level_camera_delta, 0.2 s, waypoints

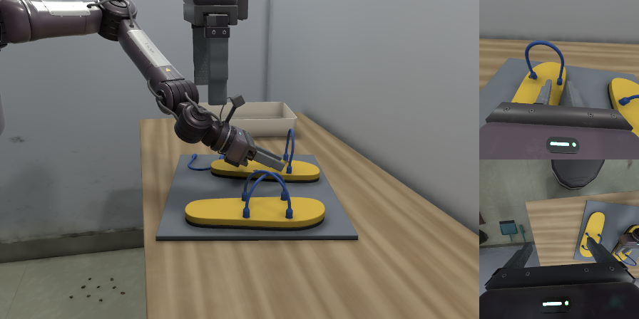R -37 99 525, 0 100 0, -22 0 97, 110. L 88 344 892, 89 45 9, 10 0 -99, 30. Base. Camera 1221, 0 35 94, 100 -1 0

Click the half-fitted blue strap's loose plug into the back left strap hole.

R500500501500500500500 L499496545500550502500 B499500500
